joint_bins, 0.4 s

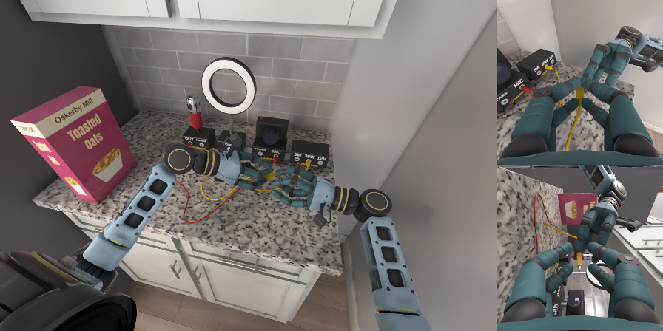R joints 30 -7 -18 71 91 -76 -78, 495 125 144, -10 100 0, 0 0 100, 20, tips 19 -18 131, 19 18 131, -19 20 131, -19 -18 131. L joints 3 33 4 122 75 -66 57, 500 169 159, 56 -72 -41, -79 -61 1, 0, tips 18 7 130, 19 -4 131, -19 -9 131, -19 9 131. Torso joints 763. Base. Camera 128 38 553, 66 31 -68, 43 -90 0

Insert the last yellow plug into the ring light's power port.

129 138 135 132 128 126 130 45 128 128 128 128 128 128 128 126 128 128 128 128 121 124 137 131 107 137 145 0 128 128 128 128 128 128 128 128 128 128 128 128 128 128 128 128
